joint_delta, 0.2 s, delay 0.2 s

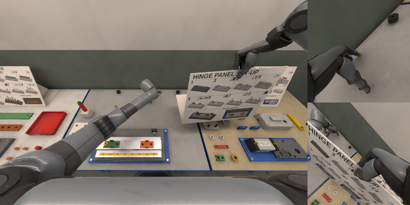R joints 24 88 1 116 94 -91 23, 492 -362 392, -28 -2 -96, 94 22 -28, 0, tips 17 38 123, 24 52 125, 6 50 122, -13 47 121. L joints 45 8 -46 55 18 -55 40, 690 11 23, -6 1 -100, -98 18 6, 73, tips 17 13 122, 29 -109 122, 6 -43 74, -13 -40 67. Torso joints 767. Base. Head 0 52. Camera 126 -1 665, 61 0 -79, 0 -100 0

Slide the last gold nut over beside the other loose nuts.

R505500497500500498501500t505530485i498481491m500496498r500496498 L414567517648483451494498t500499501i499504502m500500500r500500500 B500500500
